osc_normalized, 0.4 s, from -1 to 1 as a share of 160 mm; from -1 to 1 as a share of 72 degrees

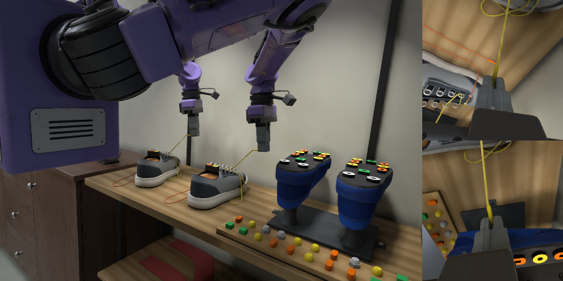R 548 -235 981, 1 -13 -99, 100 5 0, 4. L 573 60 982, 6 -12 -99, 92 39 1, 4. Base. Camera -131 -578 1124, 77 61 -17, 63 -78 5

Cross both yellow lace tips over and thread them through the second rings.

[-0.001, 0.061, -0.627, -0.028, 0.000, -0.001, 1.00, -0.026, 0.057, -0.628, -0.025, -0.016, -0.001, 1.00, 0.000, 0.000, 0.000]
